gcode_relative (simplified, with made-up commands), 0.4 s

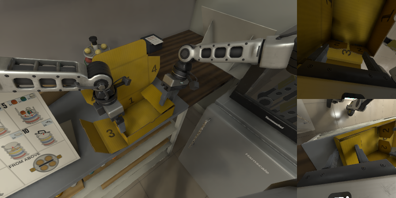R 454 -152 75, -22 35 -91, -41 82 41, 50. L 400 66 83, 1 0 -100, -89 -45 -1, 106. Base. Head -10 50. Camera 114 -13 517, 63 -11 -77, -17 -98 0

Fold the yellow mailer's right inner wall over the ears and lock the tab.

T1 G91 G1 X-1.8 Y1.0 Z-19.4 A-15.5 B3.0 C2.4 S42.6
T2 G91 G1 X0.0 Y0.0 Z0.0 A0.0 B0.0 C0.0 S106.2
